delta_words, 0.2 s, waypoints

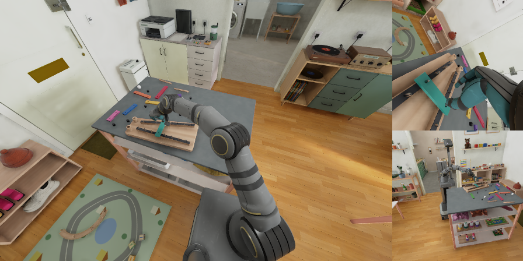R -209 544 496, 1 97 25, -98 -5 21, 19, tips 12 18 105, 12 61 106, 6 37 62. Base. Head 15 52. Camera 660, 0 79 61, 100 0 0

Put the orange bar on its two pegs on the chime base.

R right 0 open 1t500500500i500500500m500501500 B500497506 E499500
